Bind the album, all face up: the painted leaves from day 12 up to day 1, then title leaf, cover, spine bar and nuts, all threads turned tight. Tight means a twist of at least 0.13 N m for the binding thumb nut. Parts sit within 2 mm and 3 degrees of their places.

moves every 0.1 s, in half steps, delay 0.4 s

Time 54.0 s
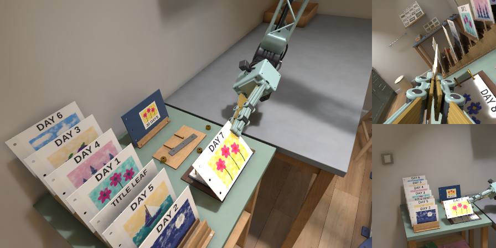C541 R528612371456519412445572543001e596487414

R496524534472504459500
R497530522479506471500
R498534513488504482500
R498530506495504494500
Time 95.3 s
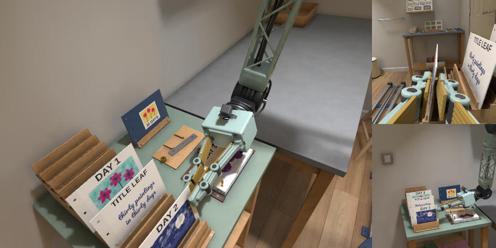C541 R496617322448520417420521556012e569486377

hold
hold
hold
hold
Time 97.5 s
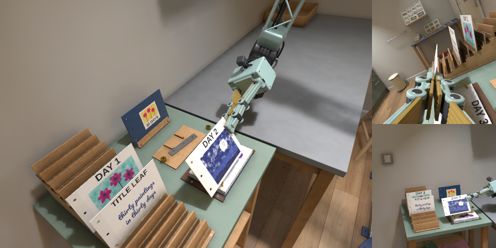C541 R523609371455519413437563546001e595485412

R505524532470504452500
R505528528473504457500
R504534519480504469500
R502536511488504482500
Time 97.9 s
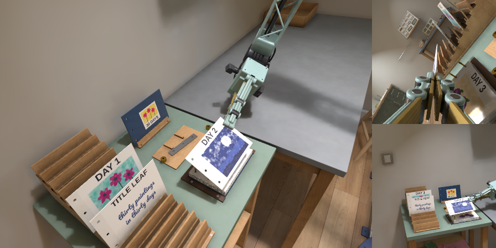C541 R525615380460514409475594525001e595499419

R499530504496502492500
R500522500
R500512500
hold
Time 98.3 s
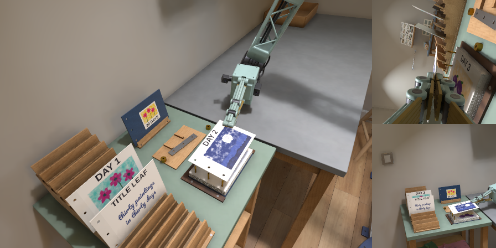C541 R526622385461508408503600508001e595511423

hold
hold
R500504500
R500508500
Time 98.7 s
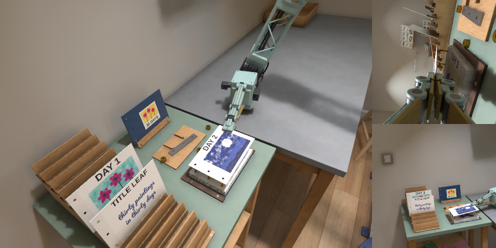C541 R526626386461508408505600507001e595513424

R500510500497500501500
R500510500
R500512500500502500500
R500514500503502499500
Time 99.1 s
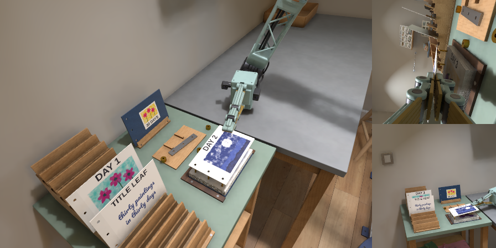C541 R526626386461509408505600507001e595513424

R498514499508500496500
R498512499510500492500
hold
R500500500504500498500
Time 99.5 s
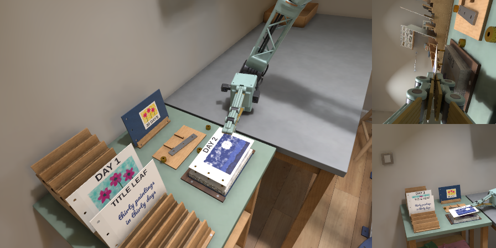C541 R526628386461508408505600506001e594516424

hold
hold
R500500500500500500510
R500500500500500500509
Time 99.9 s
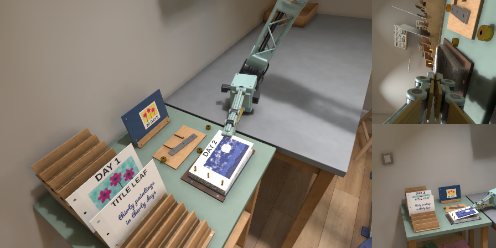C541 R526631385461513409508599511001e594514424

hold
hold
hold
hold
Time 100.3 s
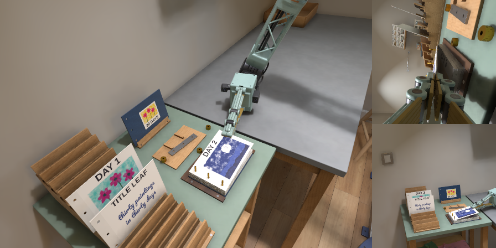C541 R526631385461514409509599512001e594513424

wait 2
R508500510
R514496522501500503500
R513480533504500508500
R505462532510498517497
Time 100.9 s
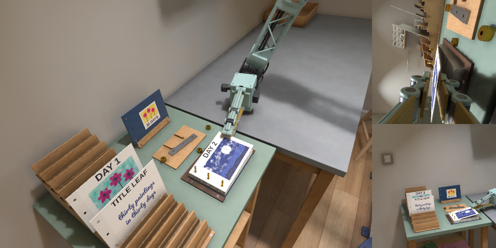C541 R526631385461514409509599512015e594513424

R480446515517496531500
R450442492524496543497
R423452464529496549497
R406464446531496553500
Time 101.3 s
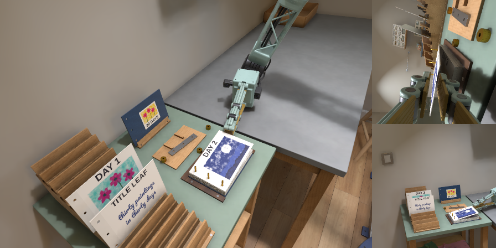C541 R528628391461514409504599514015e597512426

R398472437532496556500
R396474436532496556500
R397474434531498558500
R397474434529500556500
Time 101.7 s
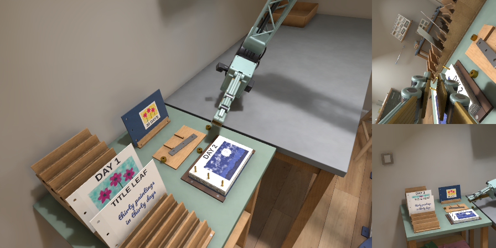C541 R516617387458519411472590532012e595501420

R399476435530500555500
R402476438530500552500
R415482440522502542500
R432488446516502530500
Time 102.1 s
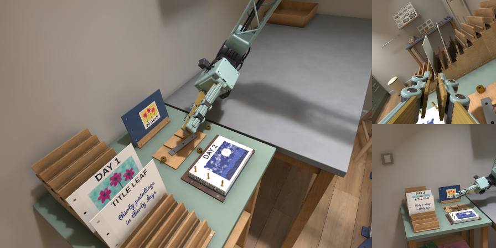C541 R493611373455521413437561548012e584496406

R457494461509504516500
R478498475503504507500
R491500489
hold
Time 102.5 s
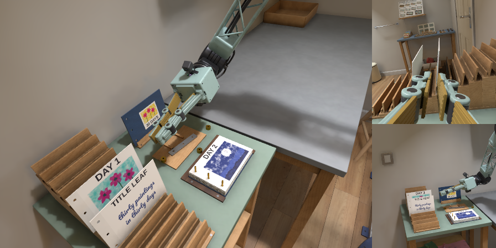C541 R474606360450521416420526554012e575493393

R500500500
hold
hold
hold
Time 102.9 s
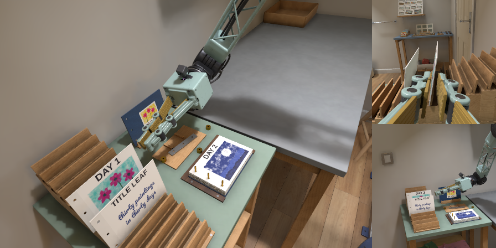C541 R469606355448520417419520556012e572493388

R486500478
R471500458
R467502453
R475500466
R486498481
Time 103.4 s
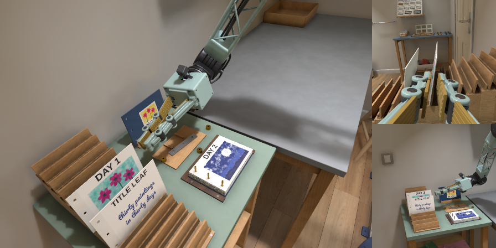C541 R469606355447520417420521556012e572493388

hold
R502500501
R502500501498502499488
hold
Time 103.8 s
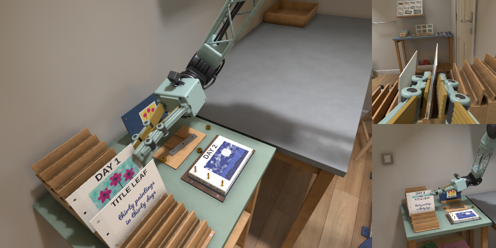C541 R463606347448520417419521556012e568493382

R500500500500500500500
hold
hold
hold
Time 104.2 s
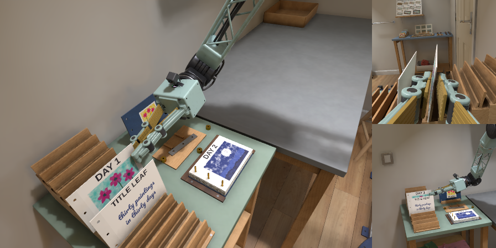C541 R463606346447520417420521556012e568493382

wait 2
R505490513
R514478529
R531470558
R547470580
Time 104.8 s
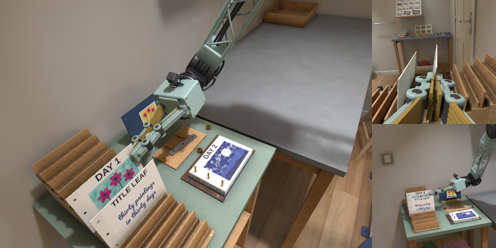C541 R463606346447520417420521556001e568493382

R560472600
R567476607
R572478607498498499500
R571482602496498495500
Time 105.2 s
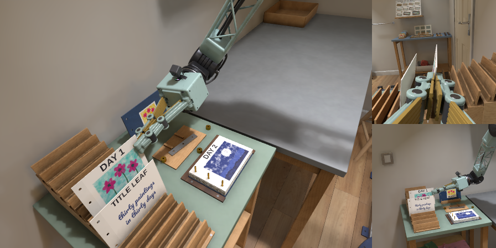C541 R466602352447520418420521557001e571490385

R569494579489498485500
R566510555482500473500
R562526526476500461500
R563536507468500451500
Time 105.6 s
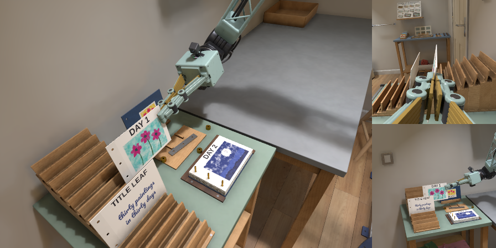C541 R480596374447520418421522557001e583486399

R560542497466500447500
R561542496466500447500
R561542496466500447500
R560542497465500445500
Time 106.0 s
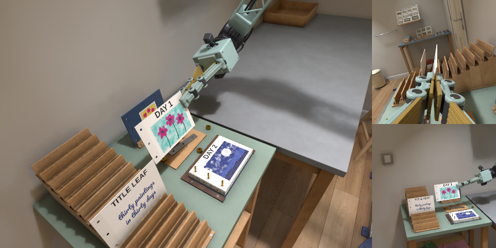C541 R495598387450520416427543554001e590487409

R561544496465500445500
R561544496467500446500
R557542498468500451500
R550544498472498456500
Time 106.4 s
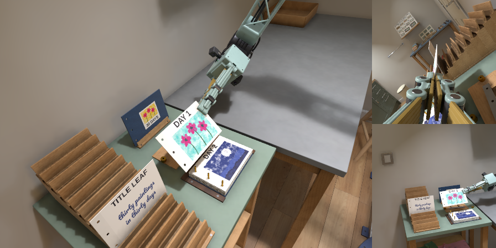C541 R508606387455516412452579539001e593494415

R534546497480498469500
R519544496489498480500
R508534498
R503524499499500497500
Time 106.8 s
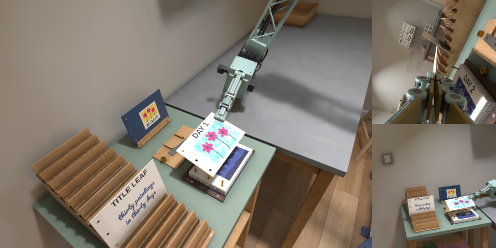C541 R521615386458511410489598517001e595503421

hold
R500504500
hold
hold
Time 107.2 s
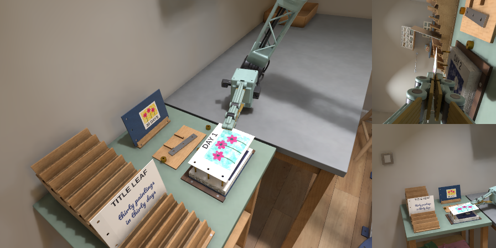C541 R526624386461508408505600506001e595512424

R500504500
R500508500
R500510500
R500510500
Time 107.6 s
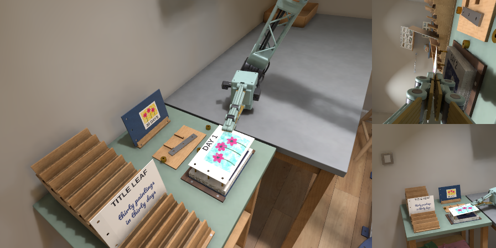C541 R526626386460508409505600507001e595513424

R500512500501500498500
R500514500502500497500
R499512497506500495500
R499508497509500494500
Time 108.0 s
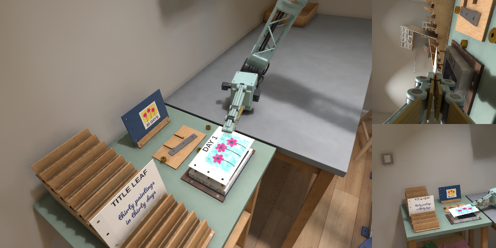C541 R526627386460508408505600507001e595514424

R500502500508500496500
hold
R500500500
hold
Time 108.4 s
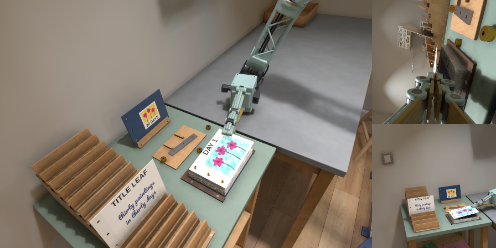C541 R526630386461510409507599508001e594515424

R500500500500500500510
R500500500500500500509
hold
hold
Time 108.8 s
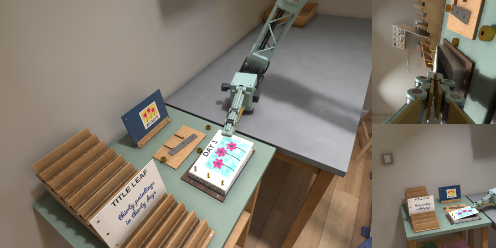C541 R526630386461514409509599512001e594512424

hold
hold
hold
hold
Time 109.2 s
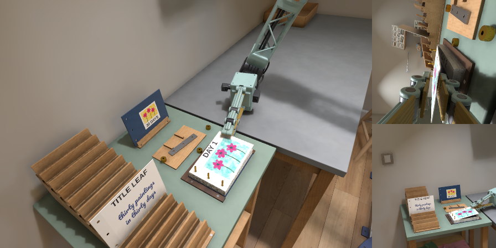C541 R526630386461514409509599512015e594512424

R506500509
R512496521501500503500
R517480531504500508500
R512462528510498517497
R493446507519496532497
R468446480526494544497
R442458450529494549497
R427474430531494553500
